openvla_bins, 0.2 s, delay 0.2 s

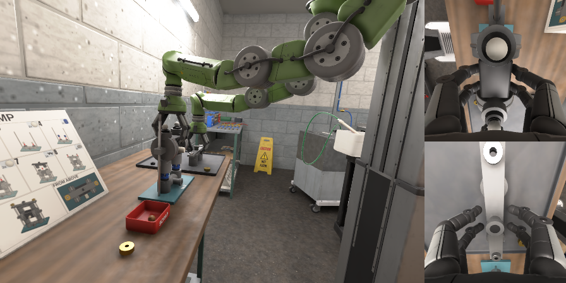R -81 46 1101, -6 98 18, 98 9 -17, 44, tips 19 -30 146, 18 30 146, -18 30 146, -18 -30 147. L -144 -7 746, -7 99 11, -98 -8 17, 47, tips 19 31 146, 18 -32 145, -18 -32 146, -18 31 146. Base. Camera 318, 6 -98 -18

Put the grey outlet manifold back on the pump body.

128 128 128 128 128 128 89 128 128 128 128 128 128 128 128 128 128 128 128 128 132 129 129 128 128 64 128 128 128 128 128 128 128 128 128 128 128 128 128 128 128
